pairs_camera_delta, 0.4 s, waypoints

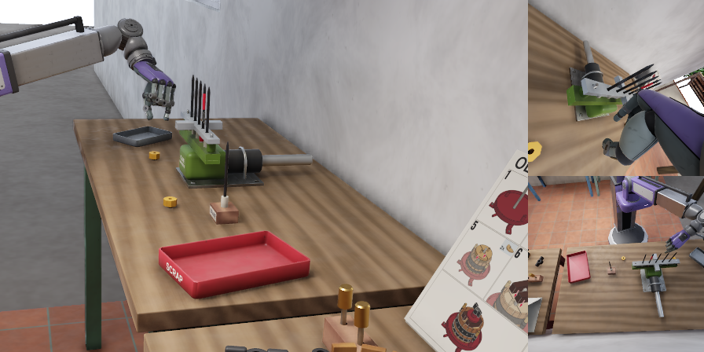R -264 -152 1773, -9 100 -1, 86 8 -50, 18, tips 15 22 122, 15 73 123, 6 36 87, -8 31 78, -18 32 71. Base. Camera 536, 7 -95 -30

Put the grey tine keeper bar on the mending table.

position x=+36 y=-21 z=-53 rotation rx=+10.7 ry=+23.5 rz=-1.7 grip=+1 thumb thumb_x=+0 thumb_y=-1 thumb_z=+0 index index_x=+0 index_y=+0 index_z=+0 middle middle_x=+0 middle_y=+0 middle_z=+0 ring ring_x=+0 ring_y=+0 ring_z=-1 little little_x=+0 little_y=+0 little_z=+0 | base forward=+0 left=+0 turn_left=+0.0
